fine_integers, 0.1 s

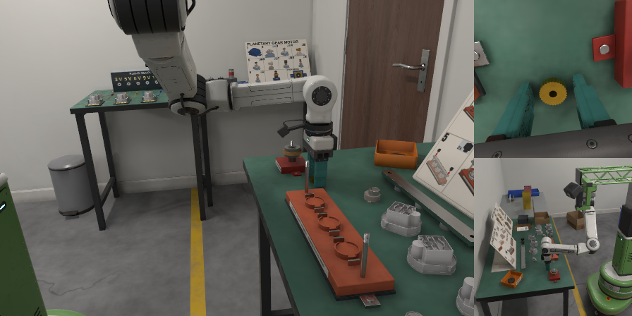R 679 209 14, 0 0 -100, 0 100 0, 48. Base. Camera 408 -632 411, 7 93 -36, 99 -9 -4
67937,20863,1406,72,-31403,-8,4803,0,0,0

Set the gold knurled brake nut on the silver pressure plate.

67941,20865,1344,81,-31413,-14,803,2,0,-2
